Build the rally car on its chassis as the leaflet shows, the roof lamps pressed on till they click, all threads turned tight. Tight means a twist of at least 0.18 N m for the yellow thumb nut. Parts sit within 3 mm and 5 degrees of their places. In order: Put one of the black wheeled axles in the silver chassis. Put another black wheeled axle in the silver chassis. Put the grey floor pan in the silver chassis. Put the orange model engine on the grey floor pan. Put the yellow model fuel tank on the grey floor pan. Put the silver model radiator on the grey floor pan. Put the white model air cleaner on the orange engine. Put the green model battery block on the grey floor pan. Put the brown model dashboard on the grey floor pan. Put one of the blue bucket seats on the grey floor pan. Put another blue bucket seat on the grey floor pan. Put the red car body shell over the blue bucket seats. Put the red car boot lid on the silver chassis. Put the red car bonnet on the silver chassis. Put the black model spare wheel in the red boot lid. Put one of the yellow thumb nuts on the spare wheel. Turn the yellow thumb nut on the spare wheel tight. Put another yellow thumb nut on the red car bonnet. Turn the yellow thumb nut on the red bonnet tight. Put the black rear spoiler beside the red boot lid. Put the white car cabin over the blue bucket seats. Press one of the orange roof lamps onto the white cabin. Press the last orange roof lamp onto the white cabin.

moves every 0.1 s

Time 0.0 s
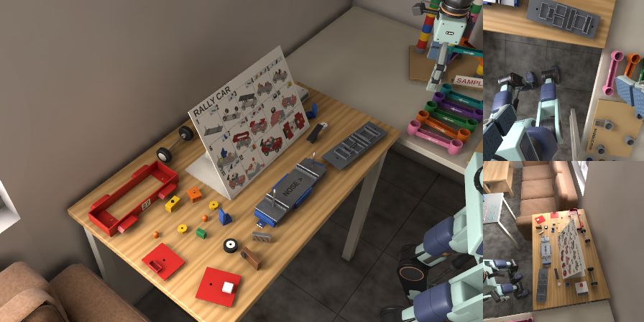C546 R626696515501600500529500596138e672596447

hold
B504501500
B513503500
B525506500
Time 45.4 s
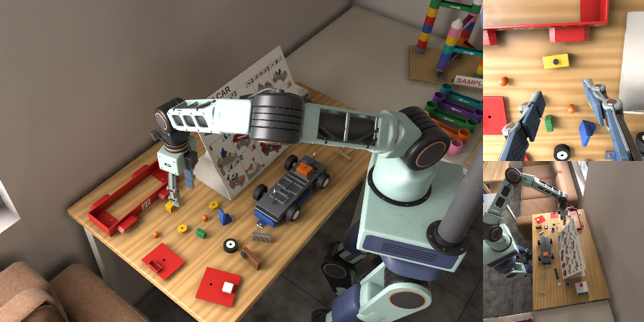C546 R456762471502600501549498587060e511650418

R476515511500511502500
R486512507500506502500
R494506504
hold
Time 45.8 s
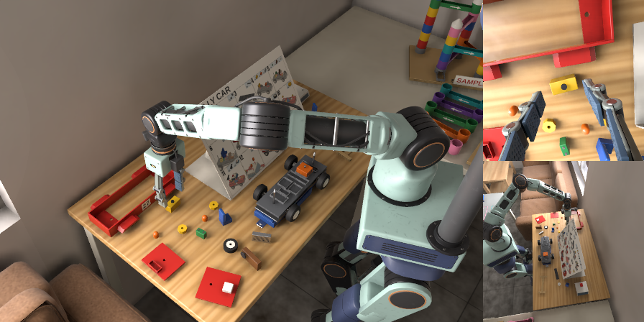C546 R449767475501600501558499582060e507658422

hold
hold
hold
R500507500
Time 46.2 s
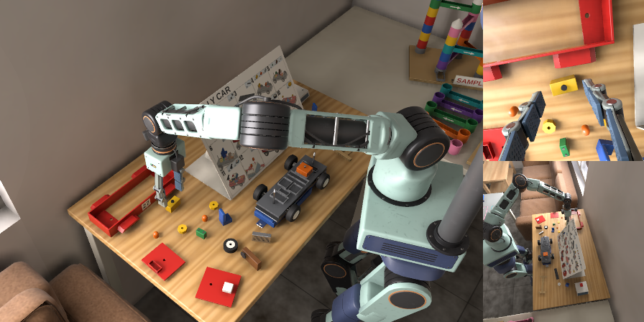C546 R449767475500600501558499582060e508658422

R500513501
R501517501
R500516501
R500513500
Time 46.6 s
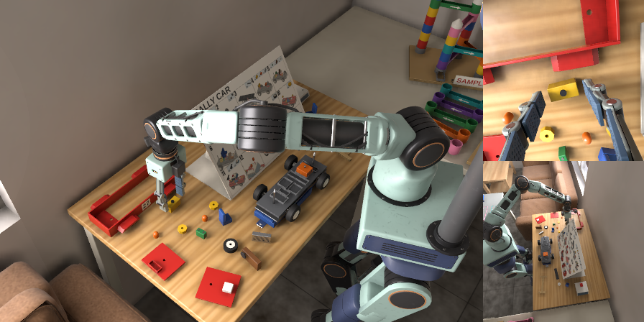C546 R449774475500600501557499582060e506661423

R500510500
hold
R500501500
R500500500500500500478
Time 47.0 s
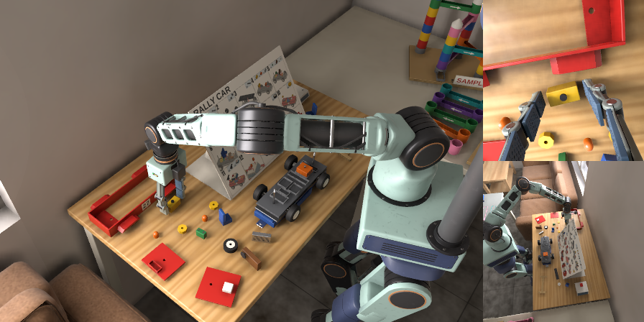C546 R449776475500600501557499582060e506662424

hold
R500500500
hold
hold
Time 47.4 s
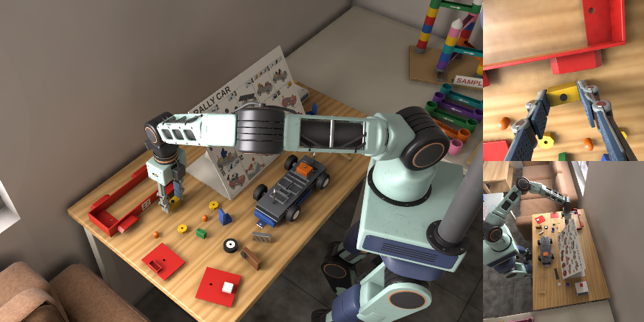C546 R449776475500600501557499582043e506663424

hold
R500500500500500500493
R500500500500500500504
hold
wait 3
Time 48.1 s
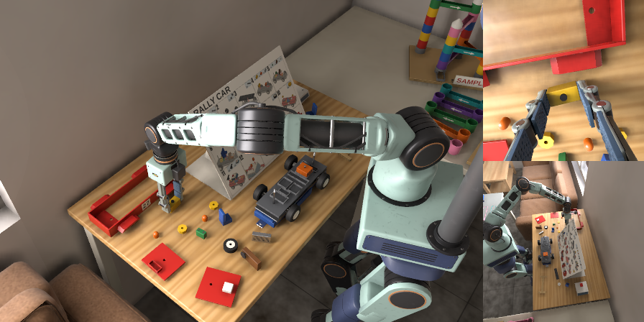C546 R449776475500600501557499582043e506663424

R500491500
R502482500500501500500e504491494
R507472500500505500500
R515466500500509500500
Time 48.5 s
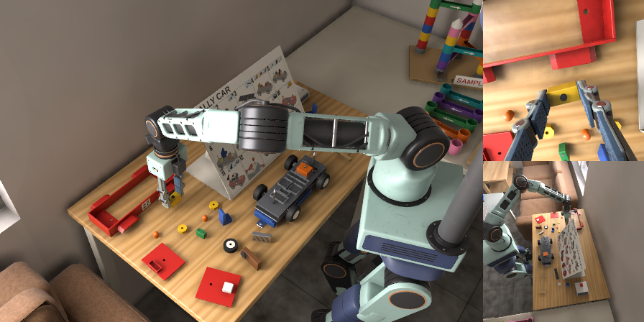C546 R450769475500600501560499580043e508658422

R527463500500516500500
R539464500500524499500e520467481
R547470500500529499500e521471479
R551476501500531499500e522474480
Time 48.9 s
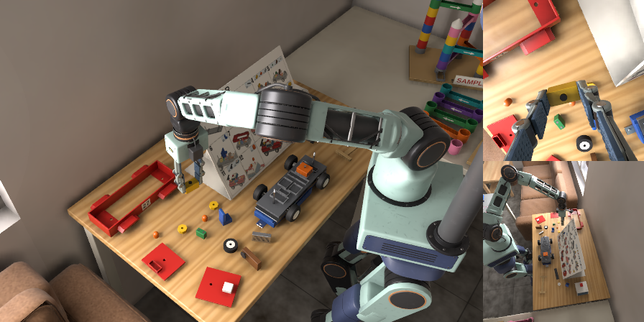C546 R466754475499600501583500556043e516643414

R552479501500532499500e522476482
R554480501500533499500e523478483
R554480501500533498500e523481483
R554480501500533498500e523483484
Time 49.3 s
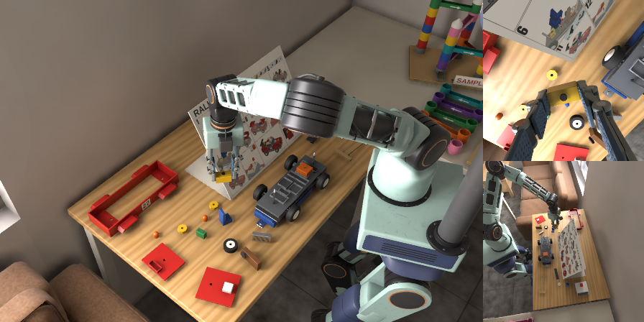C546 R489745474499600501600501510043e527632406

R553480501500533499500e523485484
R553482501500533499500e521488485
R553492501499533499500e515494487
R549507501500530499500
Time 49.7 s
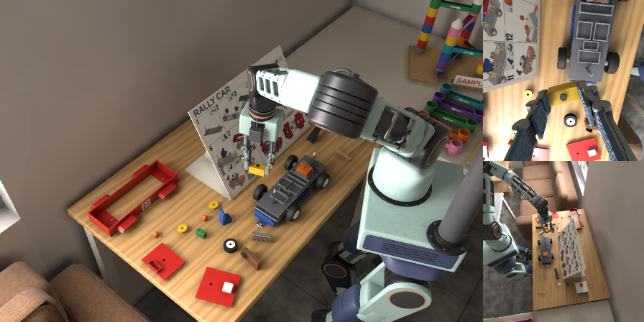C546 R512738474498600501592502461043e536626400

R537527501500523498500
R524542501500515498500
R514544501500510499500e474520510
R510535500500506500500e479519508
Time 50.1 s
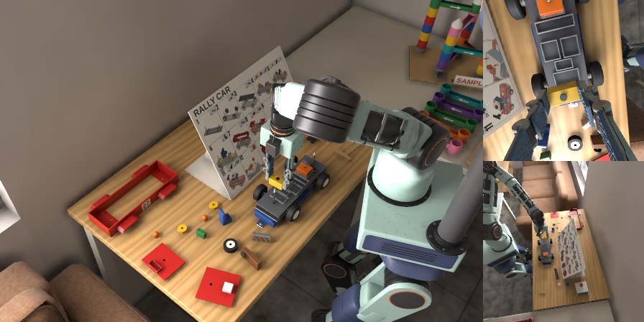C546 R524753474500600500578500438043e529632402

R507525500500503500500
R502516500
R501508500
hold
